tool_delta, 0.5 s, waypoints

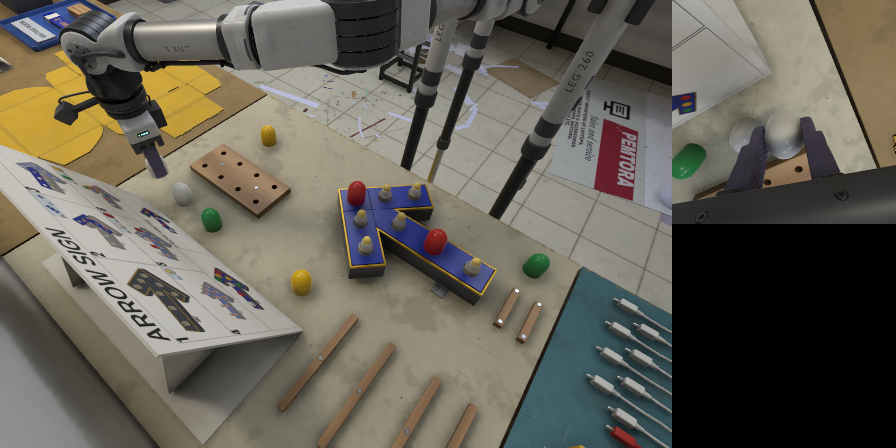R -319 484 495, 0 100 -1, -59 1 81, 33. Base. Camera 548, 3 80 60, 100 -4 0

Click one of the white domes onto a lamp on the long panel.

R380354470499499500489 B500500500
